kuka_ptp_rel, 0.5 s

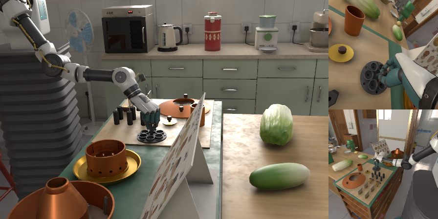R joints 30 17 56 0 -53 26, 579 -437 50, 0 0 -100, 87 -49 0, 0, tips 15 36 124, 17 56 125, 6 44 69, -10 40 61, -21 39 55. Torso joints 444. Base. Camera 654 -1599 567, -2 93 -36, 100 0 -4

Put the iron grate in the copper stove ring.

PTP_REL {A1 -4.37, A2 7.52, A3 14.13, A4 7.55, A5 -10.50, A6 -0.14}
SET_thumb({thumb_x 0.9, thumb_y 1.9, thumb_z -0.7})
SET_index({index_x 0.1, index_y -0.4, index_z -0.6})
SET_middle({middle_x 0.1, middle_y 0.1, middle_z -5.5})
SET_ring({ring_x -0.9, ring_y 0.9, ring_z -3.0})
SET_little({little_x -0.9, little_y 0.8, little_z -2.5})
